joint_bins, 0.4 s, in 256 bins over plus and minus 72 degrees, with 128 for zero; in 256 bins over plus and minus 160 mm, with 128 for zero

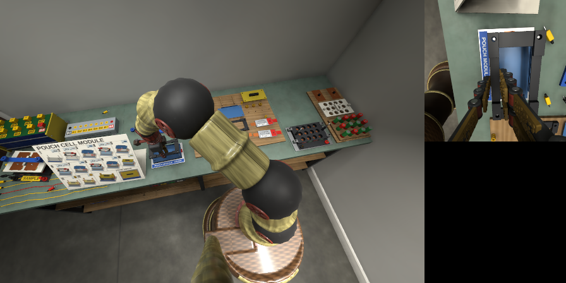R joints -48 22 33 90 0 34 131, 408 423 106, 0 0 -100, 99 12 0, 17. Torso joints 272. Camera 39 192 942, 45 -5 -89, -9 -100 0

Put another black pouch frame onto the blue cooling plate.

128 131 129 127 128 125 128 18 128
